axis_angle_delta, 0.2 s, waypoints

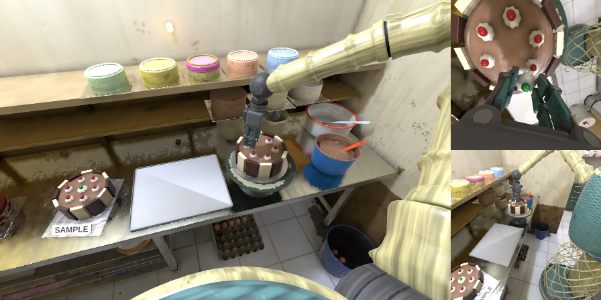R 677 -328 1116, -2 10 -100, -75 66 8, 36. Base. Camera 128 -28 1641, 69 -23 -69, -32 -95 0

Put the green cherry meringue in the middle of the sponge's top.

position: 0.4 -4.2 -0.5; rotation: -0.47 -0.17 -0.87 7.0; gripper: 3.3
